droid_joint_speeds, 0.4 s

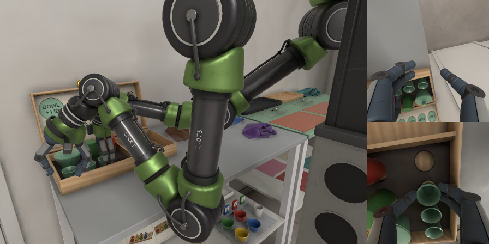R joints -50 46 57 -32 -77 -127, 560 270 904, 0 0 -100, -100 4 0, 38, tips 0 -28 145, 12 27 147, -12 28 146. L joints 23 -2 142 -32 -96 -140, 407 423 983, 23 12 -96, 25 95 18, 50, tips 0 34 145, 12 -32 147, -12 -33 147. Torso joints 584. Base. Camera -204 505 1290, 75 -58 -32, -62 -79 -1

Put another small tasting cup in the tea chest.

[0.00, 0.01, -0.06, 0.00, 0.04, 0.03, 0.81, 0.000, 0.000, 0.000, 0.000, 0.000, 0.000, 0.000, 0.000, 0.000, 0.00, 0.00, 0.00, 0.00, 0.00, 0.00, 0.61, 0.000, 0.000, 0.000, 0.000, 0.000, 0.000, 0.000, 0.000, 0.000, 0.000, 0.000, 0.000, 0.000]
